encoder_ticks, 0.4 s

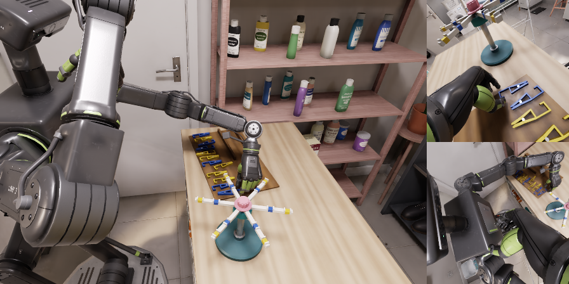R joints 115 38 -55 106 -25 100 -111, 173 -93 526, -82 1 -57, 42 68 -60, 49, tips 15 15 124, 21 79 125, 4 79 125, -12 80 122, -27 82 110. L joints 68 14 -70 36 106 -77 -66, 562 85 31, -24 -3 -97, -12 99 0, 14, tips 15 -27 124, 15 -67 126, 6 -44 74, -10 -40 67, -21 -39 60. Torso joints 456. Base. Camera 437 -623 759, 3 81 -59, 100 -2 2
3353,2477,1419,3253,1767,3185,787,49,15,15,124,21,79,125,4,79,125,-12,80,122,-27,82,110,2820,2208,1254,2460,3249,1171,1298,14,15,-27,124,15,-67,126,6,-44,74,-10,-40,67,-21,-39,60,456,0,0,2048

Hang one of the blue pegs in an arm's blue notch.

3353,2476,1419,3253,1766,3185,786,50,15,15,124,21,80,125,4,79,125,-12,79,122,-27,82,110,2812,2199,1256,2440,3243,1180,1279,14,15,-26,124,15,-68,125,6,-44,74,-11,-40,66,-21,-39,60,456,0,0,2048
